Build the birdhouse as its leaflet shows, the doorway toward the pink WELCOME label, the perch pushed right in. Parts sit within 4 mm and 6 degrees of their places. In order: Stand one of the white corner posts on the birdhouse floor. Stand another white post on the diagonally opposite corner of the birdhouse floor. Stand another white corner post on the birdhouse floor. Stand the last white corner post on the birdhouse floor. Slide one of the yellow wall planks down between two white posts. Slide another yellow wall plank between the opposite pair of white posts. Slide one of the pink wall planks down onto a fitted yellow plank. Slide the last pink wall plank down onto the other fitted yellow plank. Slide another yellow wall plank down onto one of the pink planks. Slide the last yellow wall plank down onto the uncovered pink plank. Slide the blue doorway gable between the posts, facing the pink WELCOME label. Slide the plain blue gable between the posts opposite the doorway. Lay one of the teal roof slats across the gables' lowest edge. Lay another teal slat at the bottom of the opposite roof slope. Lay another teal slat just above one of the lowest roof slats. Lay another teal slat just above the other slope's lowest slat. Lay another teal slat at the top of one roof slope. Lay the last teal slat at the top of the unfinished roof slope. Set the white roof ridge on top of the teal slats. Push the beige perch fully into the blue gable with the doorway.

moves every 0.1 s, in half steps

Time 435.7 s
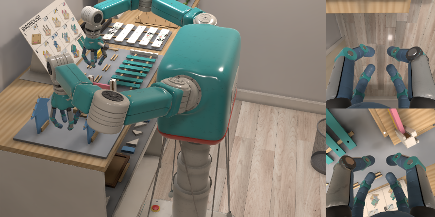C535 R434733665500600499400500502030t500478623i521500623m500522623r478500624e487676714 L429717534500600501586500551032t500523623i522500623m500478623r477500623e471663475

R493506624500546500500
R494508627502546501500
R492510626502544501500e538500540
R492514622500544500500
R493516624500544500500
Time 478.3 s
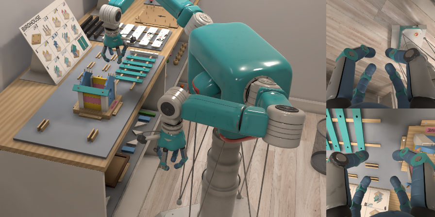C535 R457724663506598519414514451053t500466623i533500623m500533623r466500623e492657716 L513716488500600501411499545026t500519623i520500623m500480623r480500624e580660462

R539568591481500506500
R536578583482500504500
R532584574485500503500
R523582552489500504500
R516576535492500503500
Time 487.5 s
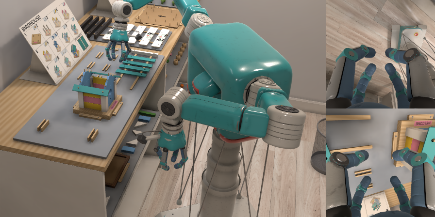C535 R459734680493595471414479454054t500466623i534500623m500533623r467500623e519667737 L513716488499600501411499545026t500519623i520500623m500480623r480500624e580660462

R555556600539498489500
R552564592539500490500
R544570576531500491500
R533570555523498494500
R519560534515500497500
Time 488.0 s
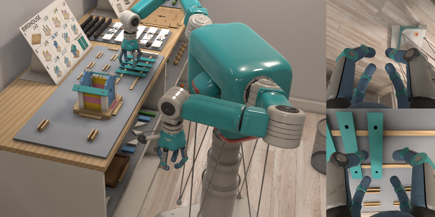C535 R471751700500600497414499450054t500466624i534500623m500533623r467500623e525669739 L513716488499600501411499545026t500519623i520500623m500480623r480500624e580660462

R508542515507500499500
R504522504503500499500
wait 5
R500496500
hold
R500498500
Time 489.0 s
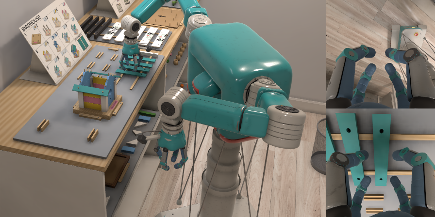C535 R472757702501600501414501450054t500466624i534500623m500533623r467500623e523669739 L513716488499600501411499545026t500519623i520500623m500480623r480500624e580660462

hold
hold
R501512498t500502500i499500500m500499500r501500500
R501526498t500505499i494500499m500493499r506500499
R501532498t500501500i499500500m500499500r501500500
R500530500
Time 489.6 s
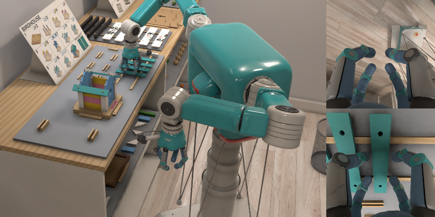C535 R472763702501600501414501450048t500469623i531500623m500530623r469500623e520669738 L513716488499600501411499545026t500519623i520500623m500480623r480500624e580660462

R502518501t500499500
hold
R503498499
hold
Rt500504500i496500500m500496500r504500500
Rt500505500i495500500m500495500
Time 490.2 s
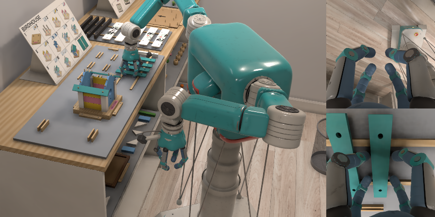C535 R472764702501600501414501450049t500469623i532500623m500531623r469500623e518669737 L513716488499600501411499545026t500519623i520500623m500480623r480500624e580660462

Rt500505500m500495500r505500500
Rt500505500i495500500m500495500r504500500
Rt500505500i495500500m500495500r504500500
Rt500501500i499500500m500498500r501500500
Rt500504498i493500498m500493497r506500498
Rt500508496i488500495m500487495r512500495
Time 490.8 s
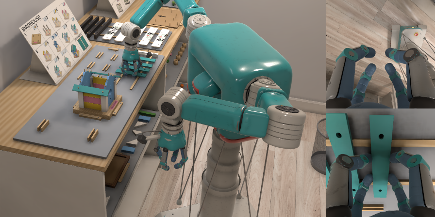C535 R472764702501600501414501450038t500474623i527500623m500526623r473500623e518669737 L513716488499600501411499545026t500519623i520500623m500480623r480500624e580660462

R500496500t500511496i484500494m500485494r515500494
R500482500t500510496i486500494
R499464497i487500495
R496440489i488500495
R491420478503500499500
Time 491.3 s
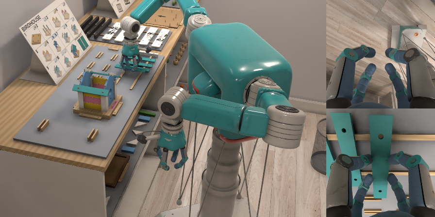C535 R471755700501600501413501450036t500475623i525500622m500524623r474500622e521669738 L513716488499600501411499545026t500519623i520500623m500480623r480500624e580660462

R483408458507500499500
R474406435508500497500
R467412418511500496500
R465420410513500496500e409468449
R461430404513500496500
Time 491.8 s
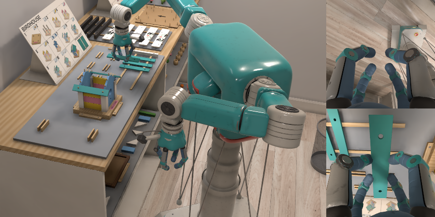C535 R464735684503600509414507450036t500475623i525500622m500524622r474500622e509664732 L513716488499600501411499545026t500519623i520500623m500480623r480500624e580660462

R459434400513500497500
R460444397513500496500
R458448393513500496500
R455454390513500496500e421466381
R457462391514500498500
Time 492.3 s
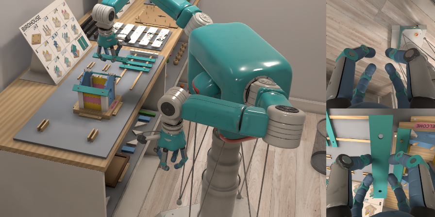C535 R451719653508597523414518452036t500475623i525500622m500524622r474500622e485655706 L513716488499600501411499545026t500519623i520500623m500480623r480500624e580660462

R456468388514500498500
R454478387515500497500
R452494386515500497500
R456510392515500497500i488499496m499488495r514499495
R467534416513500497500i488499496m499488495r514499495e480534380
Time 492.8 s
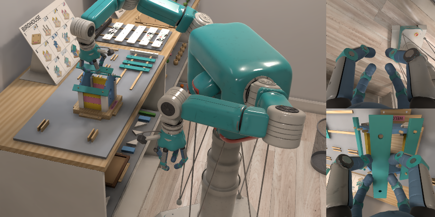C535 R440717626511593535415527455036t500475623i525500622m500524622r474500622e472656668 L513716488499600501411499545026t500519623i520500623m500480623r480500624e580660462

R476554445509500500500i488499496m499488495r514499495
R488552476504500500500i488499495m499488495r513499495
R496538498i488499495m499488495r513499495
R500520504i488498495m499488495r513498495
Ri488498495m499488495r514498495
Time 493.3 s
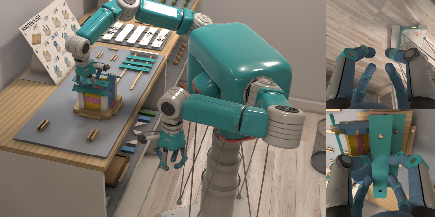C535 R436729619512591539415530456036t500475623i525500622m500524622r474500622e469663657 L513716488499600501411499545026t500519623i520500623m500480623r480500624e580660462

Ri488498496m498488496r514498495
Ri488498496m498488496r514498495
Ri488498496m498488496r513498495
Ri488498495m498487495r513498495
R504496502i488498495m498487495r513498495
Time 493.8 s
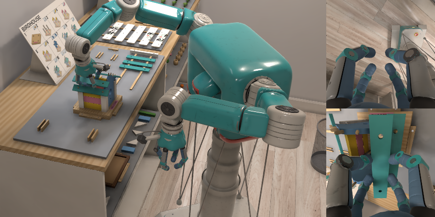C535 R436729619512591539415530456036t500475623i525500622m500524623r475500622e469663657 L513716488499600501411499545026t500519623i520500623m500480623r480500624e580660462

Ri488498495m498487495r513498495
Ri488498496m498488495r513498495
Ri488498496m498488495r513498495
Ri488498496m498488495r513498495
Ri488498495m498488495r514498495
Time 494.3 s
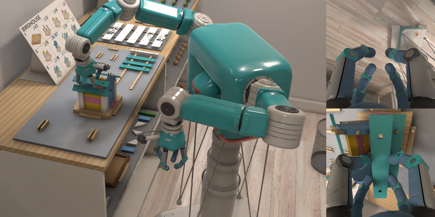C535 R436728619512591539415530456036t500475623i525500622m500524622r475500622e469663657 L513716488499600501411499545026t500519623i520500623m500480623r480500624e580660462

R504500502t500510496i488498495m498488495r514498495
R504504504501498498500i488498496m498488496r513498495
R505508507499498497500i489498496m498488496r513498495
R504508509i489498496m498488496r514498495
R503506508i488498495m498488495r514498495
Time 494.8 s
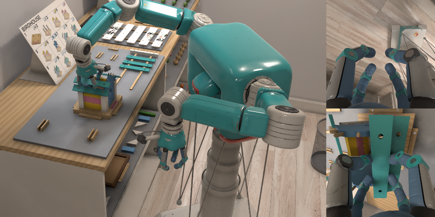C535 R437731621513591539416531455036t500475623i525500622m500525623r475500622e469664659 L513716488499600501411499545026t500519623i520500623m500480623r480500624e580660462

R503506508i488498495m498488495r514498495
R504506506i488498496m498488495r514498495
Ri489498496m498488496r513498495
Ri489498496m498488496r514498495
Ri488498496m498488496r514498495
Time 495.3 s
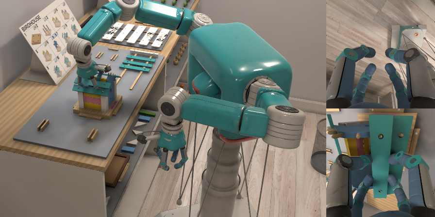C535 R437732622513591539416531455036t500475623i525500622m500524622r475500622e469664660 L513716488499600501411499545026t500519623i520500623m500480623r480500624e580660462

Ri488498496m498488496r514498495
Rt500505498i494499498m499494498r507499498
Rt500499500i499500500m500499500r500500501
Rt500498500i501500500m500501500r499500500
Rt500498500i503500500m500503500r498500500
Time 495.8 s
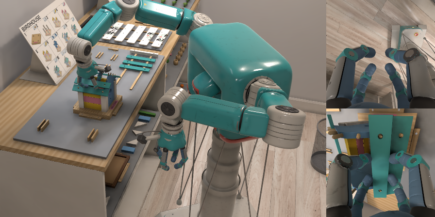C535 R437732622513591539416531455040t500473623i526500623m500526623r473500623e469664660 L513716488499600501411499545026t500519623i520500623m500480623r480500624e580660462

Rt500498500r498500499
hold
Rm500501500
Rm500501500
hold
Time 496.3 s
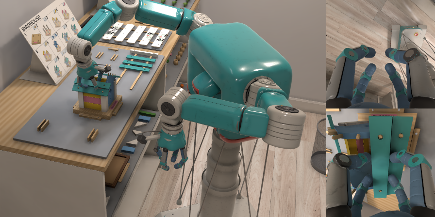C535 R437732622513591539416531455043t500471623i528500623m500528623r471500622e469664660 L513716488499600501411499545026t500519623i520500623m500480623r480500624e580660462

Rm500501500
Rr501500500
hold
hold
R502496501
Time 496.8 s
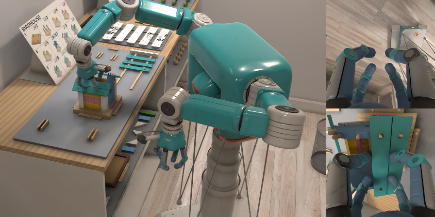C535 R437732622513591539416531455044t500471623i528500623m500528622r472500622e469664660 L513716488499600501411499545026t500519623i520500623m500480623r480500624e580660462

R501486498
R501478498
R504478506i501500500m500501500r499500500
R506484519t500499500
R507496522r498500500
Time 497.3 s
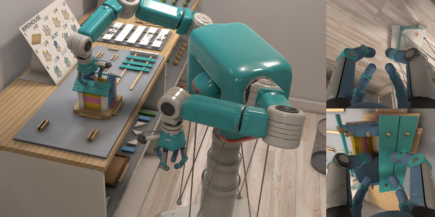C535 R438728624513591539416531455045t500471623i529500623m500529623r471500622e469662662 L513716488499600501411499545026t500519623i520500623m500480623r480500624e580660462

R505506516i501500500m500501500r499500500
R503506508r499500500
Rr499500500
R502498501m500501501r499500501
hold
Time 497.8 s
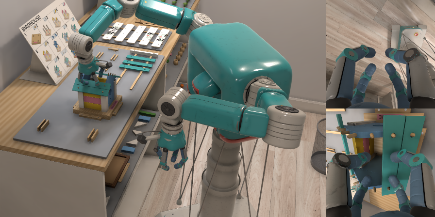C535 R438729625513591539416531455046t500470623i530500623m500529623r469500623e469663664 L513716488499600501411499545026t500519623i520500623m500480623r480500624e580660462

Rm500501501
hold
R501490498t500496500i504500500m500506501r497500500
R499476493m500507501
R504456497m500505500e510474498
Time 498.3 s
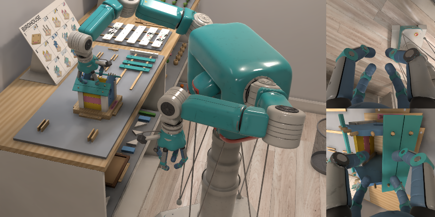C535 R438727624513591539416531455054t500467623i533500623m500534624r467500623e469662663 L513716488499600501411499545026t500519623i520500623m500480623r480500624e580660462

R512436515497500501500m500501500
R524438550492500503500
R539458587487500504500
R547482611485500503500
R548500617485500503500
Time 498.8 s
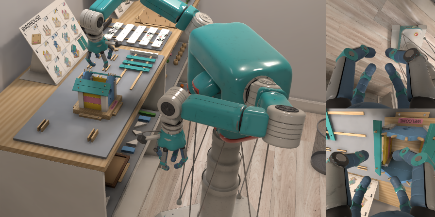C535 R445716640510595531415524453055t500466623i534500623m500534624r466500623e476653685 L513716488500600501411499545026t500519623i520500623m500480623r480500624e580660462

R548514617487500504500e559502635
R548524614487502504500e568512627
R548530614487502503500e574524619
R548534614487500503500e586532613
R546540613487500503500
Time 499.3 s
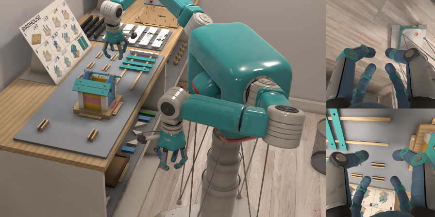C535 R457723671506598518414515451055t500466623i534500623m500534624r466500623e495658719 L513716488500600501411499545026t500519623i520500623m500480623r480500624e580660462

R543544609487500503500
R542548607487500503500
R543552605487500504500
R541558601488500505500
R539566596489500504500
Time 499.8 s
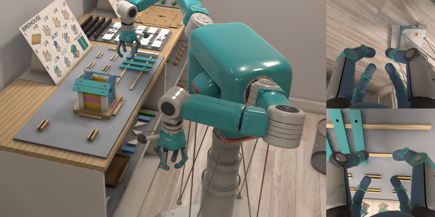C535 R469738699502600506414505450055t500466623i534500623m500534624r466500623e523668738 L513716488499600501411499545026t500519623i520500623m500480623r480500624e580660462

R533570584492500503500e574526522
R526570567492502503500e548516511
R518562545e522506505
R511550526
R504530511
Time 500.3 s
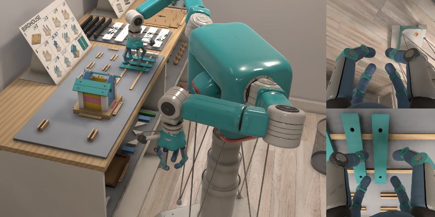C535 R475755714501600501413501450055t500466623i534500623m500534624r466500623e534671742 L513716488499600501411499545026t500519623i520500623m500480623r480500624e580660462

R503512504500500500500
hold
hold
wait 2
R499496497
R499498497
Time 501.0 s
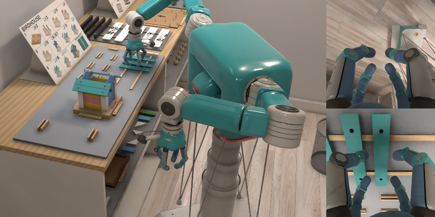C535 R475757714501600501413501450055t500466623i534500623m500534624r466500623e534671741 L513716488499600501411499545026t500519623i520500623m500480623r480500624e580660462

hold
hold
hold
R502512501t500502500i497500500m500496499r504500499
R502526501t500506498i491500498m500490497r509500497
R502532501t500502500i497500500m500496499r503500499
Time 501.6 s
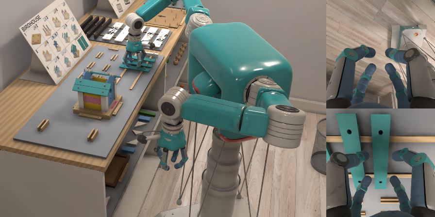C535 R475760714501600501413501450049t500468623i531500623m500531623r470500622e532671741 L513716488499600501411499545026t500519623i520500623m500480623r480500624e580660462

R500530500t500499501i501500501m500502501r498500501
R500518500i504500501
Rm500503501
hold
hold
hold
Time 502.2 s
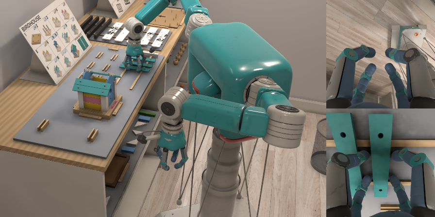C535 R475764714501600501413501450051t500467624i532500623m500532623r468500623e529670740 L513716488499600501411499545026t500519623i520500623m500480623r480500624e580660462

Rt500505500i496500500m500495500r505500500
Rt500506500i495500500
Rt500506500i495500500m500494500r505500500
Rt500506500i495500500m500494500r505500500
Rt500506500i495500500m500494500r505500500
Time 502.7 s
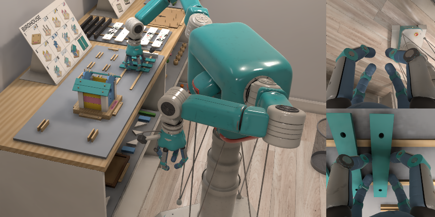C535 R475764714501600501413501450039t500474624i528500624m500526624r473500624e529670740 L513716488499600501411499545026t500519623i520500623m500480623r480500624e580660462

Rt500503499i497500499m500496499r504500499
Rt500506497i491500497m500491496r509500497
Rt500510495i486500494m500485493r514500494
R502496501t500511495i485500494m500484493r515500493
R502482501
R499466497497500501500
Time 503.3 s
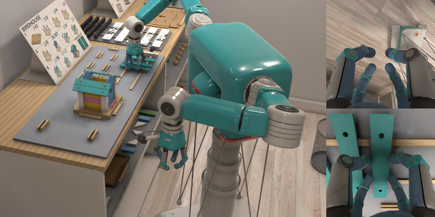C535 R475762714501600500413501450036t500476623i526500623m500525623r475500622e530670741 L513716488499600501411499545026t500519623i520500623m500480623r480500624e580660462

R492446485495500502500r514500495
R485432468493500501500
R474424444489500504500
R467424427487500504500
R461428417485500503500
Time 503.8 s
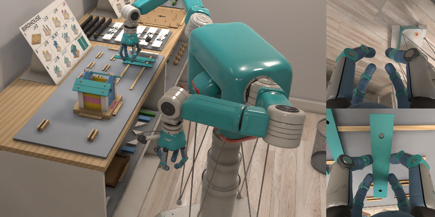C535 R469744701498600491413494450036t500476623i526500623m500525623r475500623e531670741 L513716488499600501411499545026t500519623i520500623m500480623r480500624e580660462

R458434411482500504500
R456440406481500506500
R456444406481500506500
R455448403482500504500
R454454400482500504500
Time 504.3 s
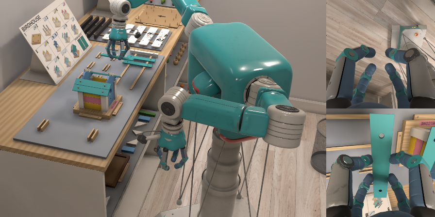C535 R456729675494597475414482453036t500476623i526500623m500525623r475500623e515666735 L513716488499600501411499545026t500519623i520500623m500480623r480500624e580660462

R453462398479500505500
R455470399481500506500
R462486411484500505500
R469500424487500504500
R478512446492500503500
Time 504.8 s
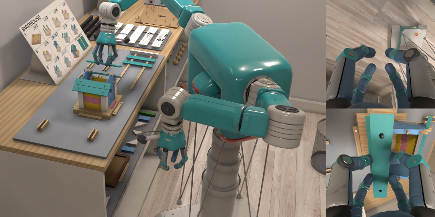C535 R445726651490592462415473456036t500476623i526500623m500525623r475500623e499662725 L513716488499600501411499545026t500519623i520500623m500480623r480500624e580660462

R488518467
R496512487
R502502496497500501500
hold
hold
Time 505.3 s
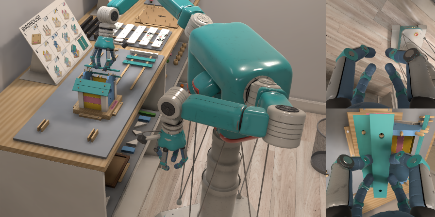C535 R444728648490591460415471456036t500476623i526500623m500525623r475500623e496662722 L513716488499600501411499545026t500519623i520500623m500480623r480500624e580660462

hold
hold
R498504499502498501500e495496493
R497508496502496501500e492494489
R498508495
R500508496
